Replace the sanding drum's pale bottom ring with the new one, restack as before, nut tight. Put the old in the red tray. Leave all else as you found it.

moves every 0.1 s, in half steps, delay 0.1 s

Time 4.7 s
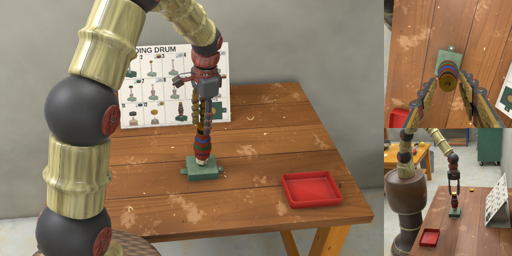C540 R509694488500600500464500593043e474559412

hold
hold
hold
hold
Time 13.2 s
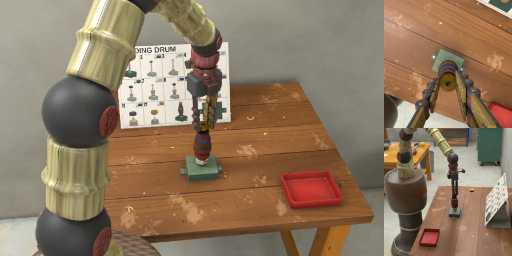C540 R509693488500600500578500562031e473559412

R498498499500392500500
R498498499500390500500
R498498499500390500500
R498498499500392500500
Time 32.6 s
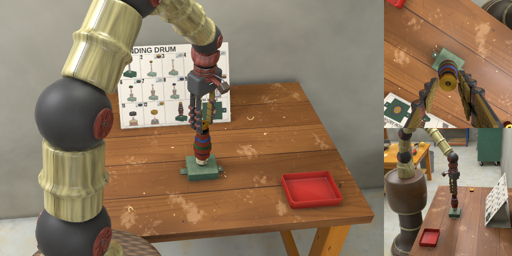C540 R509693488500600500418500443041e473560410

R498498499500606500500
R498496499500608500500
R500496497500608500500
R500496497500606500500
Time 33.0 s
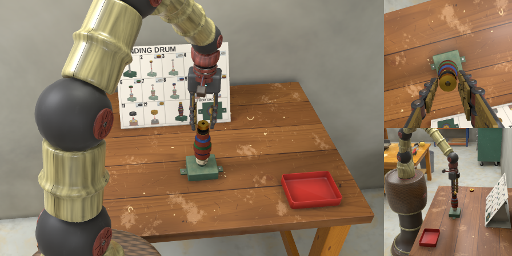C540 R509693488500600500402500520041e473560410

R500496497500606500500
R498496499500606500500
R498498499500606500500
R500498497500608500500
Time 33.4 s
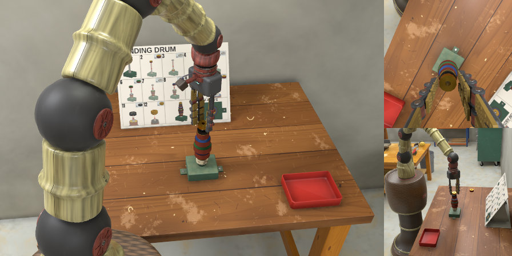C540 R509692488500600500446500584041e473560410

R500496497500608500500
R500496497501606498500
R497496498501606498500
R497496498500606500500
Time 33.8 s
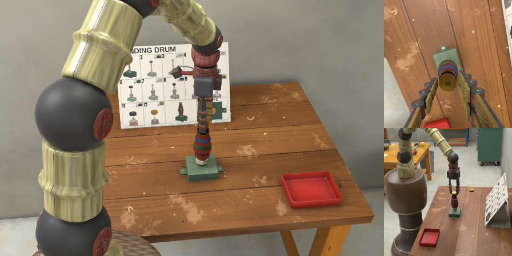C540 R509693488500600500524500597041e473561410

R498496499500606500500
R500498497500608500500
R500498497500600500500
R500496497500562500500
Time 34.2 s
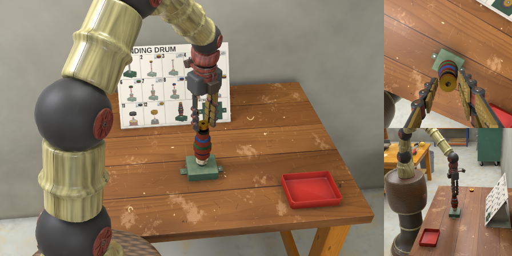C540 R509693488500600499586500550041e473561411

hold
R498496499501502498500
R498496499501500498484
hold
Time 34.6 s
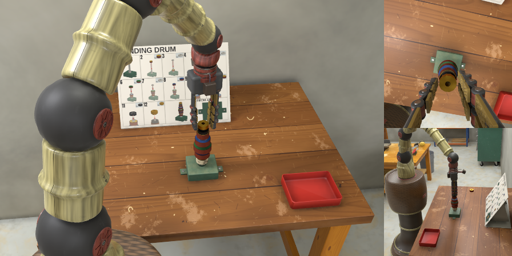C540 R509693488500600500594500534041e473561410

hold
hold
hold
hold
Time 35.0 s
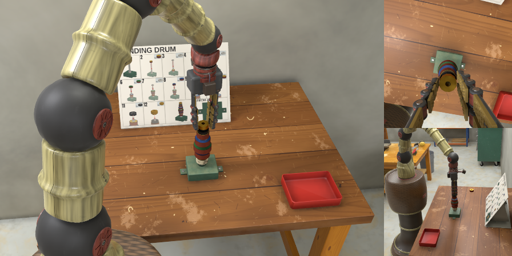C540 R509692488500600500594500534033e473560410

hold
hold
hold
R501498498500500500490
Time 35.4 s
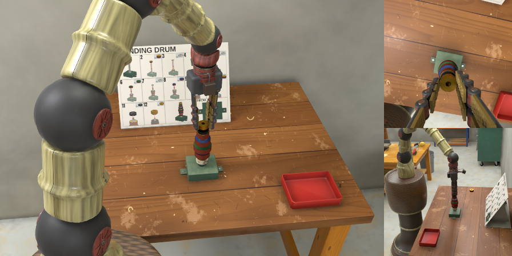C540 R509692488500600500594500534031e473561410

R501498498500492500500
R500496497500456500500
R500496497500416500500
R501496498500396500500
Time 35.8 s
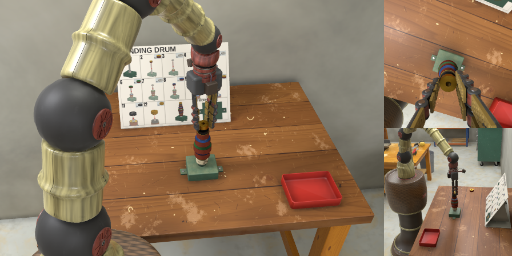C540 R509692488500600500584500554031e473561410

R501496498500394500500
R501496498500394500500
R500496500500392500500
R500496500500392500500
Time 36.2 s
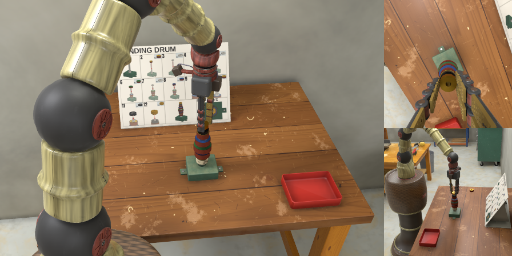C540 R509692488500600500519500598031e473560410

R500496500500394500500
R500496500500394500500
R498496499500392500500
R498496499500392500500
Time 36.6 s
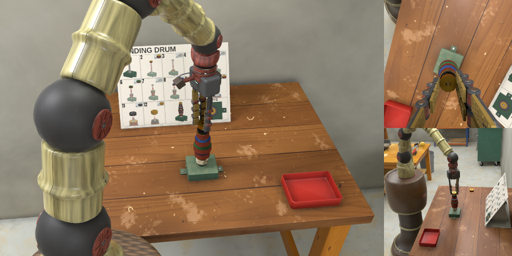C540 R509692488500600500442500582031e473560410

R498496499500394500500
R498496499500394500500
R498496499500392500500
R498496499500392500500
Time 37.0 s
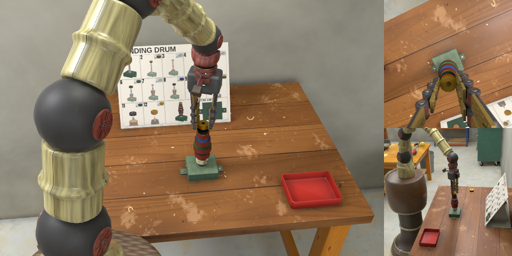C540 R509692488500600501401500515031e473560410

R498496499500394500500
R498496499500394500500
R497496498500394500500
R497496498500392500500
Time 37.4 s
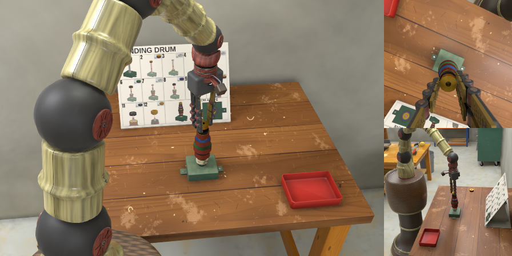C540 R509692488500600500421500439031e473561410

R497496498500392500500
R497496498500394500500
R498496496500394500500
R498496496500392500500
